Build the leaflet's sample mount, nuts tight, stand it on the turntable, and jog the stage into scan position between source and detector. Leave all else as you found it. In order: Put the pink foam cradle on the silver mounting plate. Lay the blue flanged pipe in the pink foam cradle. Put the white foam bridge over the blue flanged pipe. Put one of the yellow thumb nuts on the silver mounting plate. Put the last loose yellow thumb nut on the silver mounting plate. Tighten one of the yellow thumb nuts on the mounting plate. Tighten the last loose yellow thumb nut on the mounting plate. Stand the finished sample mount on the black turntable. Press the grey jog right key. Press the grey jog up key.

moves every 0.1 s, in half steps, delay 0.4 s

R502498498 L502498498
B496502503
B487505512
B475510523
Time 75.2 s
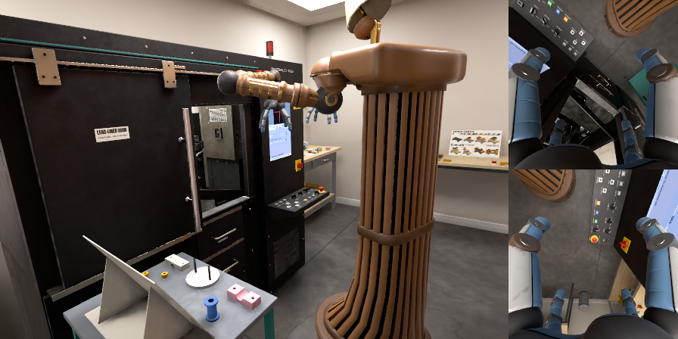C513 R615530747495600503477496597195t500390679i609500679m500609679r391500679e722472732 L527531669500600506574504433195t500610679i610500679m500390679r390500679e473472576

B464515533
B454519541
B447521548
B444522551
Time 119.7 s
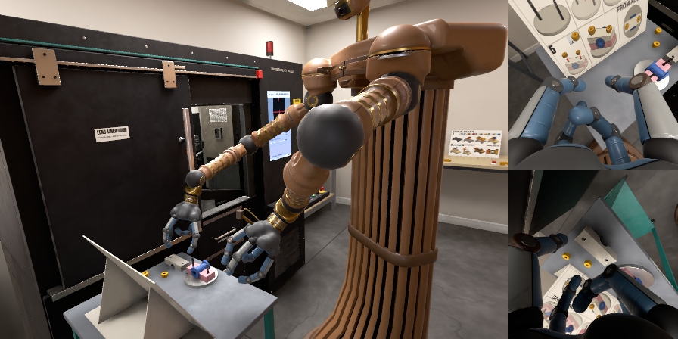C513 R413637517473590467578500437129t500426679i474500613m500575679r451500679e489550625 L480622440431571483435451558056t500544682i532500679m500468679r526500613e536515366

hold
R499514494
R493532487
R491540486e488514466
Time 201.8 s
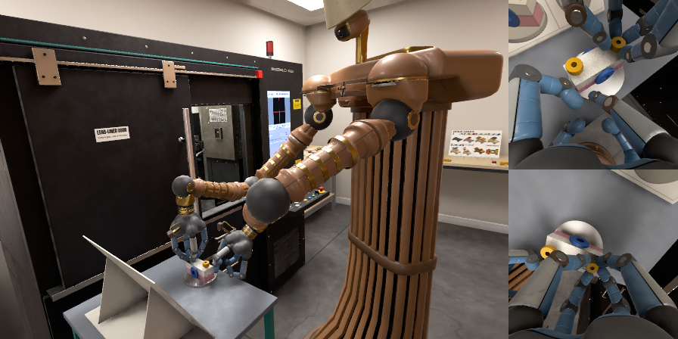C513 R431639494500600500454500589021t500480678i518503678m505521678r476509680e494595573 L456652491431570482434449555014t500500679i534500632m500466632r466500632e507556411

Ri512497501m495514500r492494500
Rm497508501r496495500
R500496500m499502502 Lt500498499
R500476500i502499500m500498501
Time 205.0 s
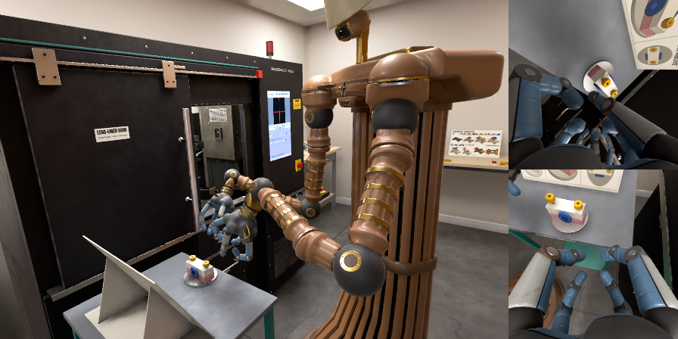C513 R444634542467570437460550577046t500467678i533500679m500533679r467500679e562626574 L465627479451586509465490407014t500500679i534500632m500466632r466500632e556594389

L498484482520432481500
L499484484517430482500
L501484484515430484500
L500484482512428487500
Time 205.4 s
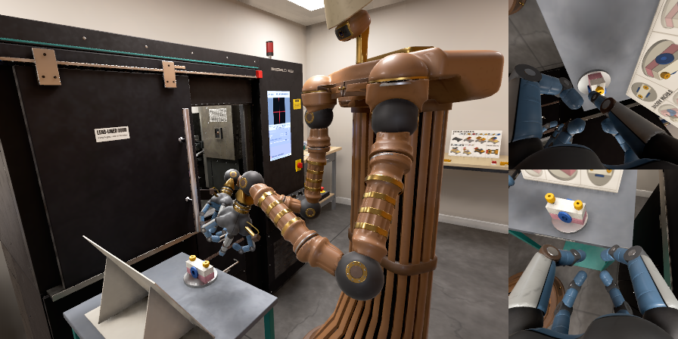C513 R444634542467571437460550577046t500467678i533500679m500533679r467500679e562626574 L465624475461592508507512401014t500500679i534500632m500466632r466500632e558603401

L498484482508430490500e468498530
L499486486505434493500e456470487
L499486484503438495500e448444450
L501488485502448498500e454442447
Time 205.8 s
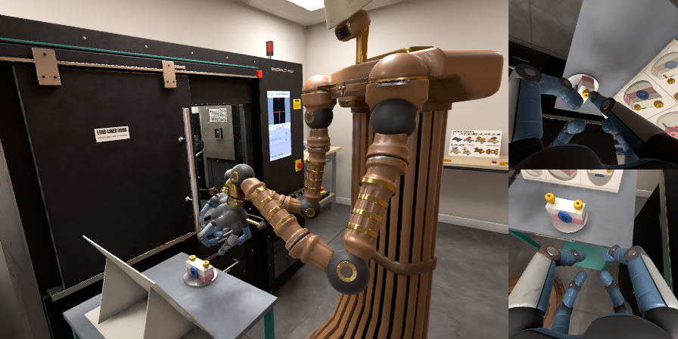C513 R443634542467571437460550577046t500467678i533500679m500533679r467500679e562626574 L465621471470595502559520422014t500500679i534500632m500466632r466500632e554607412

L502490489502462500500e467454460
L503494495502480500500e481474480
L502496498
L502498500500500500500
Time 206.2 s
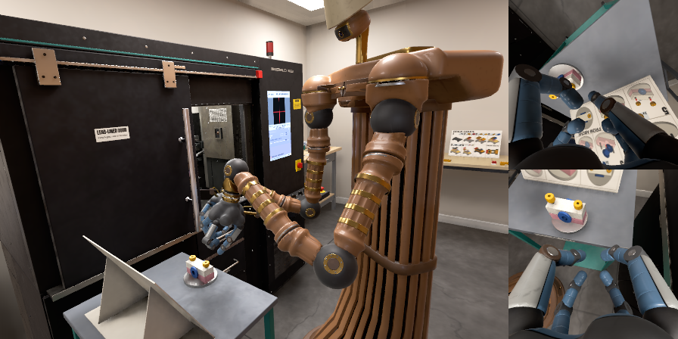C513 R443635542467571437460550577046t500467678i533500679m500533679r467500679e562626574 L464619467475597491590519461014t500500679i534500632m500466632r466500632e545599406

hold
Lt500501500i500500501
Lt500517506i504500513m500496513r496500513
Lt500552512i524500537m500476537r476500537
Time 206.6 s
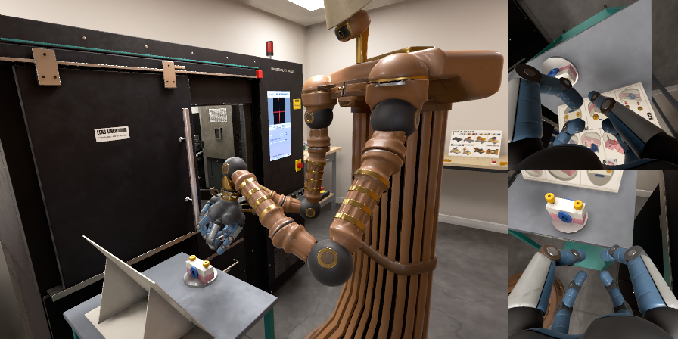C513 R444634542467570437460550577046t500467678i533500679m500533679r467500679e562626574 L464618467476597490592519466014t500500679i534500632m500466632r466500632e543595403

Lt500579508i555500545m500444545r445500545
Lt500585495i568500530m500432530r432500530
Lt500555490
hold
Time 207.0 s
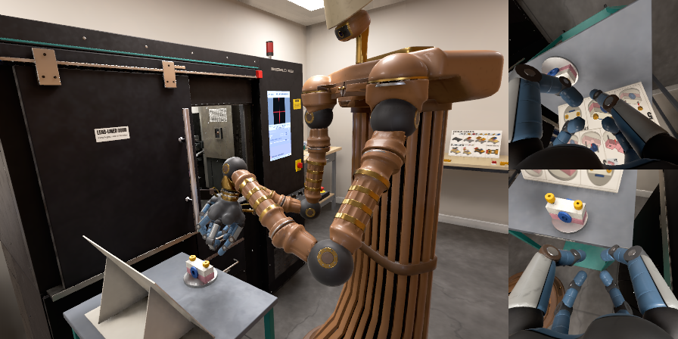C513 R444634542467570437460550577046t500467678i533500679m500533679r467500679e562626574 L464618467476597490592519466041t500521686i540500649m500460649r460500649e543595403

Lt500511495i508500499m500492499r493500499
Lt500507497i503500499m500497499r497500499
Lt500505498
hold
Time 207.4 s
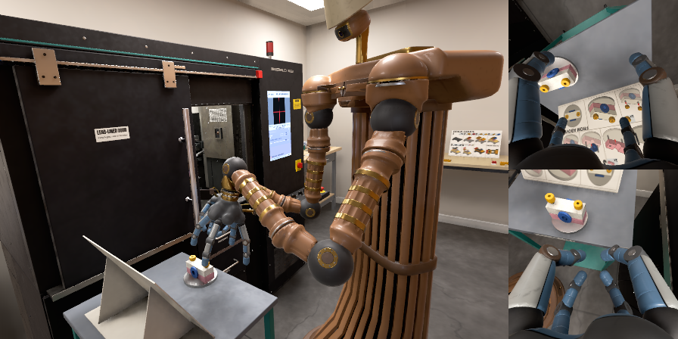C513 R444634542467570437460550577046t500467678i533500679m500533679r467500679e562626574 L464618467476597490592519466190t500604682i607500680m500393680r393500680e543595403

Lt500499500
Rt500509501i500501503m500500502r500500502 Lt500499500
Rt500531498i498502506m500497504r503501504
Rt500550488i505504510m499498508r502502508
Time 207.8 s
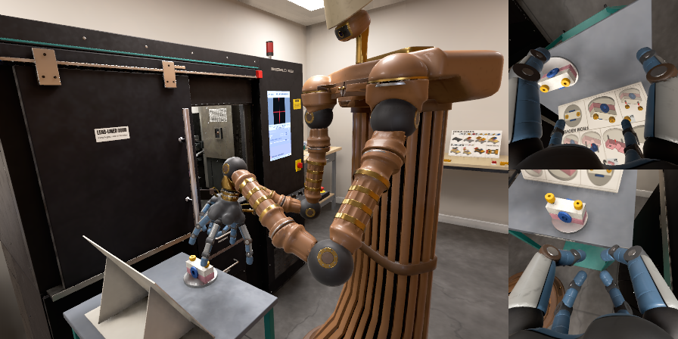C513 R444634542467570437460550577046t500467678i533500679m500533679r467500679e562626574 L464618467476597490592519466195t500610679i610500679m500391679r390500679e543595403

Rt500548482i499504507m499505509r495503509
Ri497503503m499500505r501502505
Rt500513491m500499502r502501501
Rt500506495i496501500m500493499r506500499
Rt500501499i495499496m500489494r506500496
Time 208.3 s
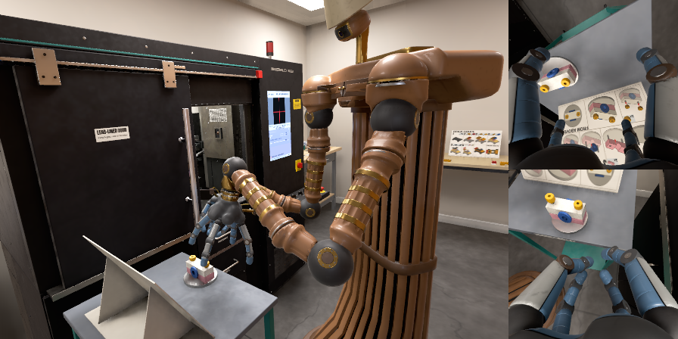C513 R444634542467570437460550577007t500507674i537503688m499533686r467502687e562626574 L464618467476597490592519466195t500610679i610500679m500391679r390500679e543595403

Rt500488509i493497482m501490482r507498482
Rt500479514i498496460m501494460r501497460
Rt500474517i509496452m501505450r495497451
Rt500480512i513498464m501503457r488499466
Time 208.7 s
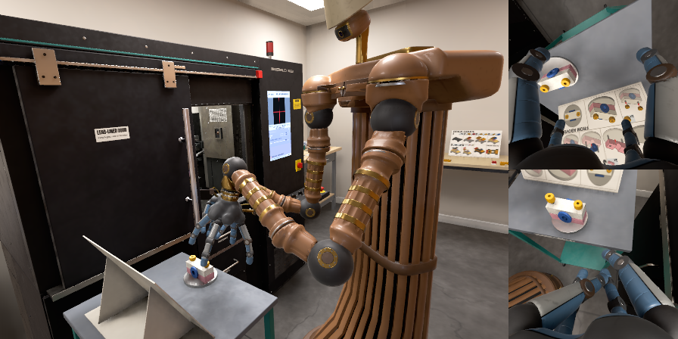C513 R444634542467570437460550577000t500527662i532505689m499534690r468503689e562626574 L464618467476597490592519466195t500610679i610500679m500391679r390500679e543595403

Rt500488507i510499483m500502475r490500483
Rt500496501i505500494m500504494r494500494
Rt500498501m500502498
L500498502500496500500t500497500i497500500m500503500r503500500
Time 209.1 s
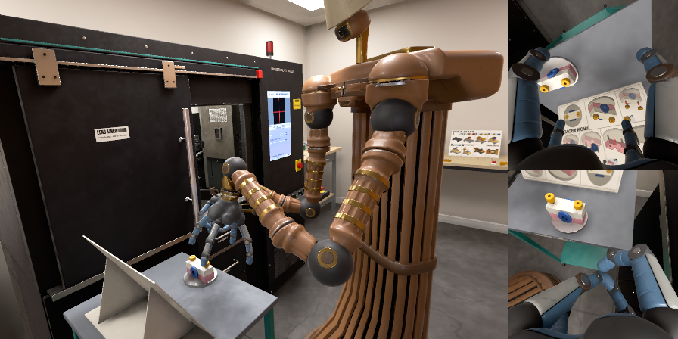C513 R444634542467570437460550577007t500504677i530500638m500530639r472500638e562626574 L464618467476597490592519466195t500610679i610500679m500391679r390500679e543595403

L497500505502482500500t500491500i492500500m500508500r508500500e485488499
L493500508506466501500t500488500i488500500m500512500r512500500e476478495
L488500513508448500500t500490500i489500500m500511500r511500500e467472497
L485502516510436500500t500493500i489500500m500511500r511500500e458468505
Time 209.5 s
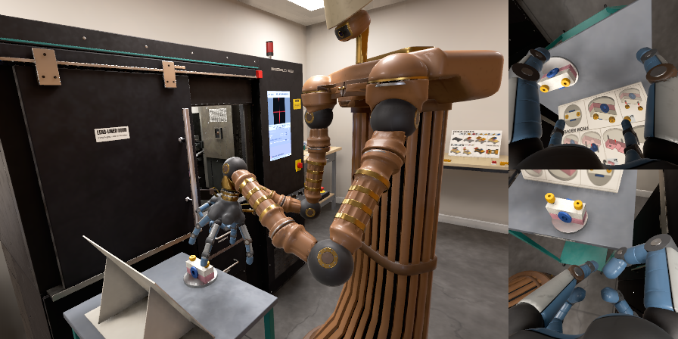C513 R444634542467570437460550577014t500500678i534500632m500534632r466500632e562626574 L464618467476597490592519467195t500610679i609500679m500391679r390500679e543595404

L483502516510430500500t500495500i489500500m500511500r511500500e459470507
L483502518512428499500t500495500i489500500m500511500r511500500e463474510
L485502517512428499500t500494500i489500500m500511500r511500500e468478513
L485502516511428502500t500493500i489500500m500511500r511500500e473482516
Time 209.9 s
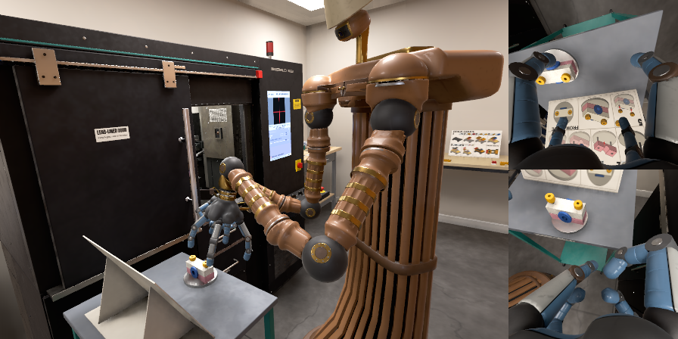C513 R444634542467571437460550577014t500500679i535500632m500534632r466500632e562626574 L462619469480597487598520498172t500596679i596500679m500404679r404500679e536590404

L483502516511428502500t500492500i489500500m500511500r511500500e475486518
L483502516513428501500t500491500i488500500m500512500r512500500e471474506
L483502516512428499500t500491500i488500500m500512500r512500500e467456489
L485502516510428500500t500491500i488500500m500512500r512500500e466444483
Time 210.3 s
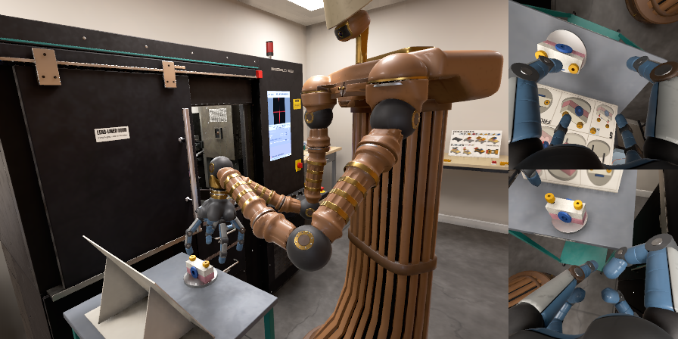C513 R443634542467571437460550577014t500500679i535500632m500534632r466500632e562626574 L458620473489598486580517558149t500588679i581500679m500420679r419500679e528585407

L485502514511428502500t500491500i488500500m500512500r512500500e469438478
L485502514513428501500t500491500i488500500m500512500r512500500e473444479
L488502511512428499500t500489500i488500500m500512500r512500500e489478494
L491502508512432499500t500488500i487500500m500513500r513500500e504514509
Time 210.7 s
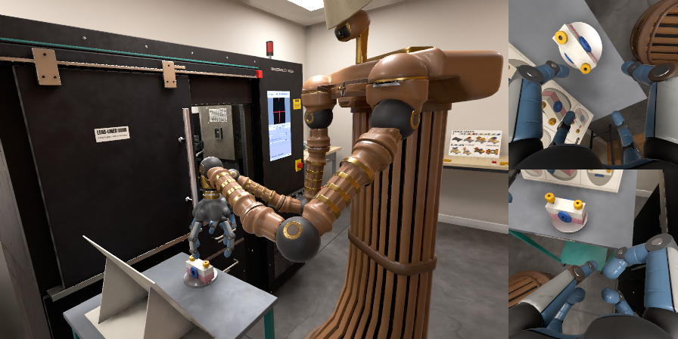C513 R443634542467570437460550577014t500500679i535500632m500534632r466500632e562627574 L454620477495599489543512590126t500578679i568500679m500432679r432500679e521577407

L495504507511442502500t500488500i487500500m500513500r513500500e511528512
L495504505508454500500t500487500i487500500m500513500r513500500
L495510505504474501500t500487500i487500500m500513500r513500500
L493518508t500487500i493500500m500507500r511500500
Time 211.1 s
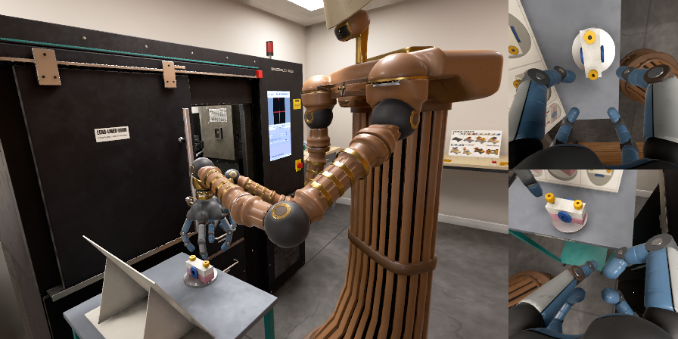C513 R443634542467570437460550577014t500500679i535500632m500534632r466500632e562626574 L450622480500600496482504598095t500563679i552500679m500448679r448500679e518571406

L495524507t500487500i494500500m500506500r506500500
L498524502t500487500i496500500m500504500r504500500
L502516500t500497499i493500498m500507498r507500498
L502506500t500490495i481500492m500519492r518500492
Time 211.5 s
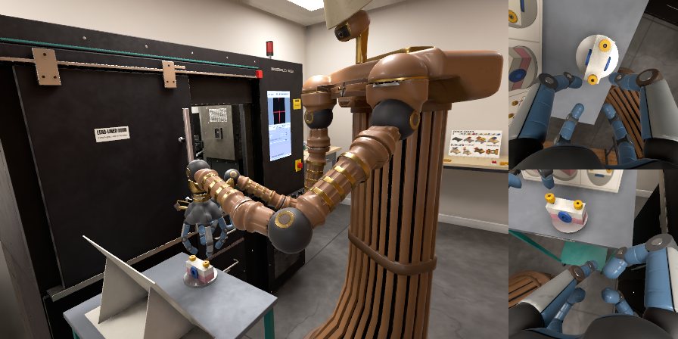C513 R444634542467570437460550577014t500500679i535500632m500534632r466500632e562627574 L449623481500600500461500592067t500548679i538500679m500462679r462500679e520576408

Lt500497499i497500499m500503499r502500499
Lt500491497i492500496m500508496r508500496
Lt500488495i487500493m500513493r512500493
Lt500504502i507500503m500493503r493500503
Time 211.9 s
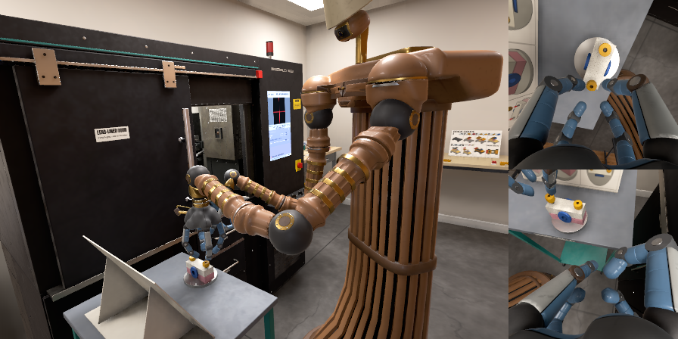C513 R443634542467570437460550577014t500500679i535500632m500534632r466500632e562627574 L448628482500600500461500592044t500535678i528500677m500472677r473500677e520577409

L502502498t500507504i513500506m500487506r487500506
L499514496
L495528495e502502502
L497530495e502502502
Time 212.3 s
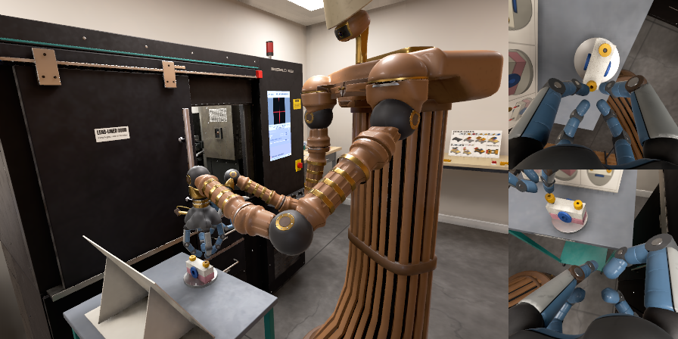C513 R443634542467570437460550577014t500500679i535500632m500534632r466500632e562627574 L448628482500600500461500592021t500524674i517500672m500483672r483500672e520577409

L499526496e502506502
L502524500
L502520502
L502510500
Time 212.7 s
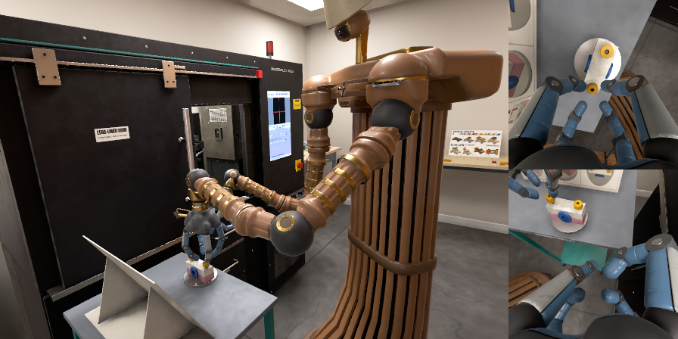C513 R443634542467570437460550577014t500500679i535500632m500534632r466500632e562626574 L447633481500600500461500592046t500533679i533500679m500468679r468500679e521578409

L502504500
hold
hold
hold
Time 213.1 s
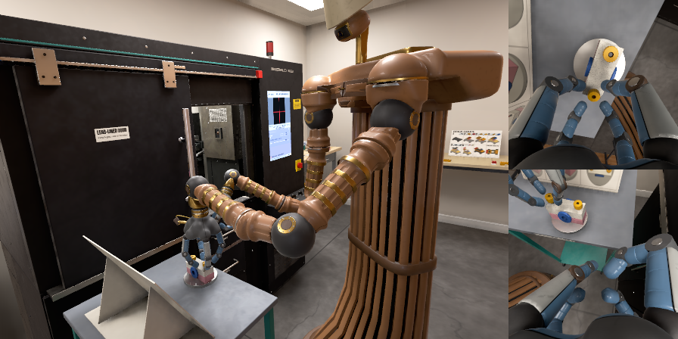C513 R443634542467570437460550577014t500500679i535500632m500534632r466500632e562627574 L447638481500600500462500592046t500533679i533500679m500467679r468500679e522580410

R499504478500490500500 L504498499500502500500t500495500i495500500m500505500r505500500
R494510454500480500500
R488514433500470500500 L502498500500504500500t500495500i494500500m500506500r506500500
R486516417500464500500e432482566 L500498500500506500500t500495500i494500500m500506500r506500500
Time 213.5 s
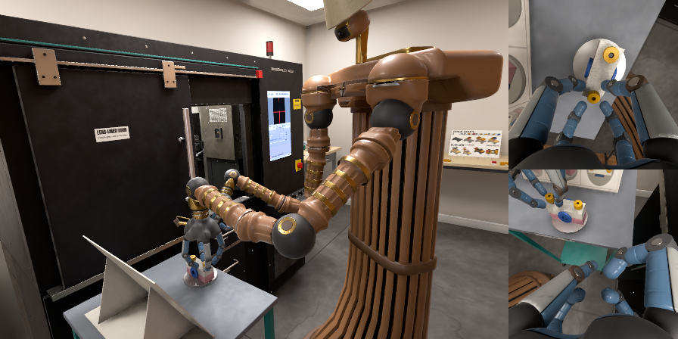C513 R443634542467570437460550577014t500500679i535500632m500534632r466500632e562627574 L447638481500600500462500592046t500533679i533500679m500467679r468500679e522580410

R486518417500462500500 L502498500500506500500t500496500i494500500m500506500r506500500
R488518425500466500500 L502498500500514500500t500495501i494500500m500506500r506500500
R493516440498476500500 L502498500500548500500t500495500i494500499m500506499r506500499
R497516456498486502500 L503498497500582500500t500495500i494500499m500503499r501500499e484466483
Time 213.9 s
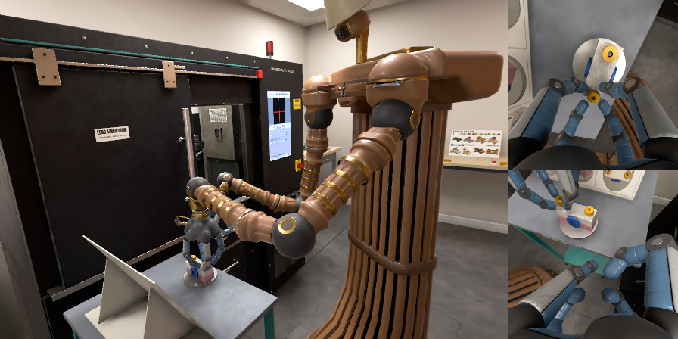C513 R441638528481571432445550567014t500500679i535500632m500534632r466500632e552624584 L447638481500600500464500593034t500527679i527500679m500474679r474500679e522579410

R500516463498494502500 L503498497502598500500t500494500i494500500m501501499
R501518465 L502498498502600500500t500499500i499500500m501502499r503499499e482458481
R500522469 L502498500500600500500t500496497i495500497m500507497r509499497
R500524471 L502498498500600500500t500493495i491501494m500511495r513500494e483460485
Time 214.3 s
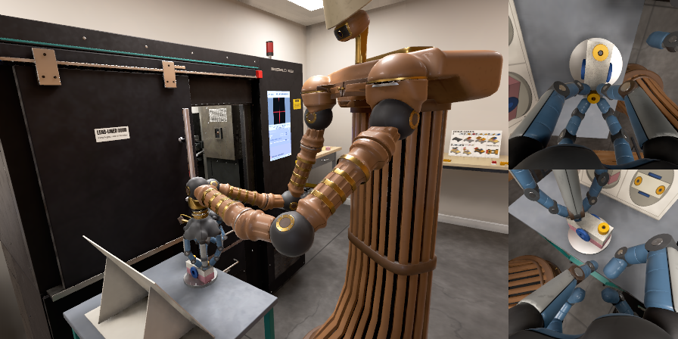C513 R439642515495571430433550555014t500500679i535500632m500534632r466500632e540620591 L447638481500600499499501600023t500521679i520500679m499478679r478501680e520576408

R501522475 L502498498500602500500t500491495i489501493m500513494r515500493
R502518479 L502498498500600500500e485462489
R503514485 L502496500502598500500i489500494m499511494r513499493
R503510493 L502496500502596500500m499510495e486466493
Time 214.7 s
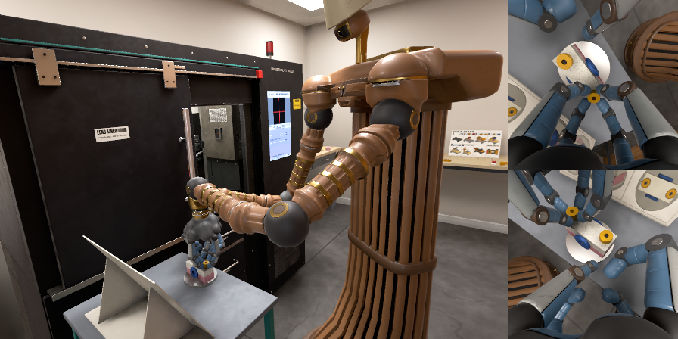C513 R438647508496571429433550554014t500500679i535500632m500534632r466500632e538620589 L447638481500600500569500573021t500520679i519500679m500480679r478501679e517567404

R502508498 L502498500500596500500
R502506500 L502496500500596500500
R502506500 L502496500500596500500e487468499
R502508500 L502496500500596500500
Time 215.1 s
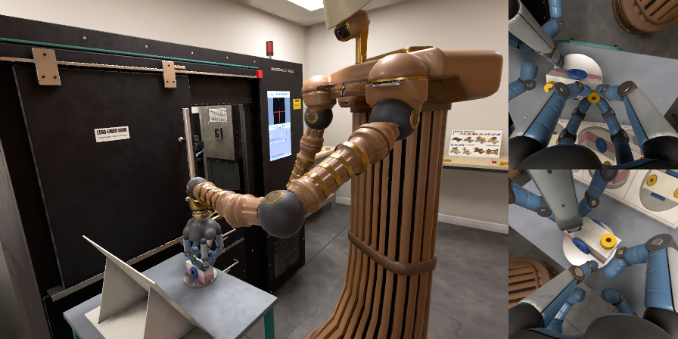C513 R438651504495571429433550554014t500500679i535500632m500534632r466500632e539621588 L447638481500600500600500506020t500520679i519500678m500480679r479501679e514559401

R502508500 L502496500500596500500e486470501
L502498502500594500500
L500496502500594500500e488474503
L500496502500596500500
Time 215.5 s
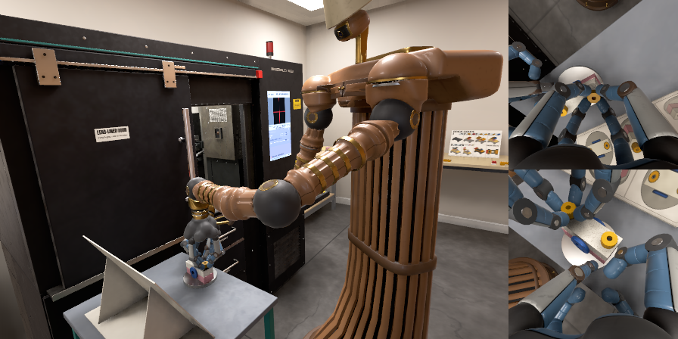C513 R438652504495570429433550554014t500500679i535500632m500534632r466500632e539620588 L447638481500600500577500437020t500520679i519500678m500480679r479501679e512553400

L502496502500596500500e490476502
L502496502500596500500
L502496502500596500500e491476504
Rt500501499 L500496502500594500500
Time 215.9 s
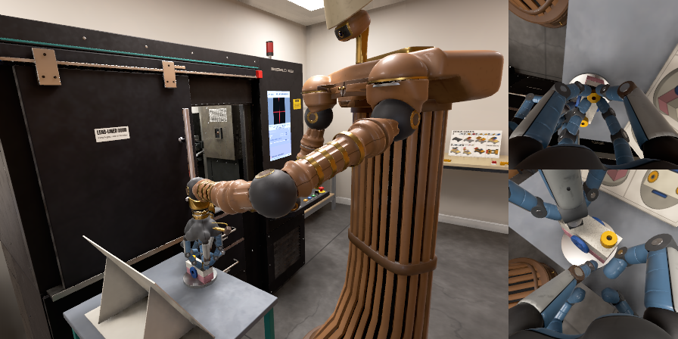C513 R438652504495570429433550554015t500499679i535500632m500534632r466500632e539621588 L447638481500600500506500400020t500520679i519500678m500480679r479501679e509547400

L500498502500594500500
L502498502500596500500t500491495i489501494m498510495r512500494e493482504
L502496502500596500500
Rt500502500 L500496502500596500500e493478504
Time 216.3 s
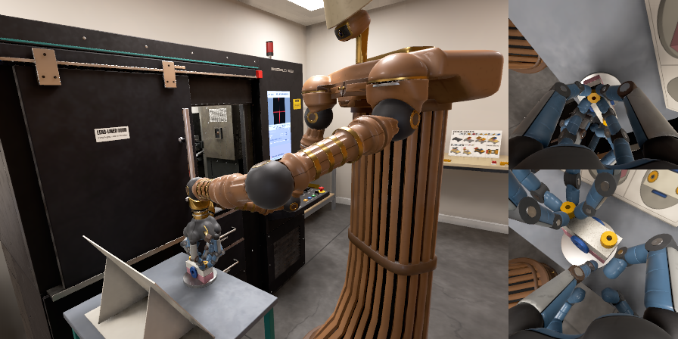C513 R438652504495570429433550554015t500499679i535500632m500534632r466500632e539620588 L447638481500600500438500421020t500520679i519500678m500480679r479501679e508542400

L500496502500596500500
L500498502500596500500
Rt500503498 L502498502502594500500e491476506
Rt500505497 L502496502502594500500e488464509
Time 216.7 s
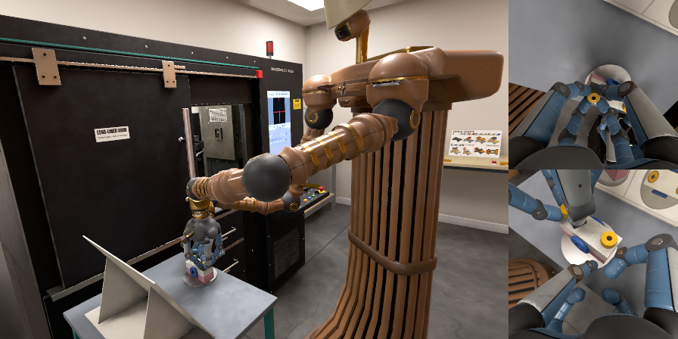C513 R438652504495570429433550554015t500500679i535500632m500534632r466500632e539621588 L447638481500600500403500475020t500520679i519500678m500480679r479501679e506538401

Rt500504497 L500496502500570502500
Rt500499500 L500496500500530502500
Rt500499500 L502496500500506500500
hold
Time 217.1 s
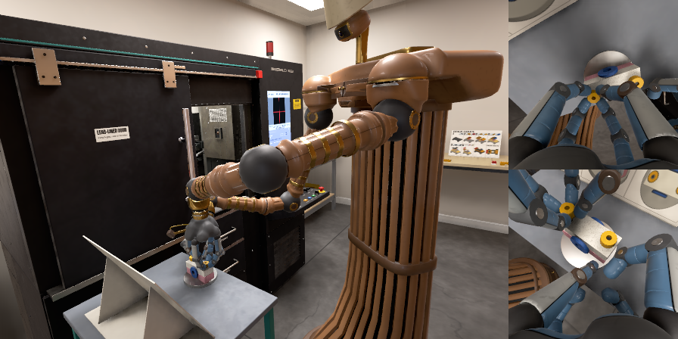C513 R438652504495570429433550554013t500501678i535500632m500534632r466500632e539621588 L447638481500600500414500552020t500520679i519500678m499480679r479501679e504532402

hold
Lr512501494
L502498500500498500500t500496498i495501498m499505498r506500498
L502498500500496500500t500501500i501500500m500499500r500499500
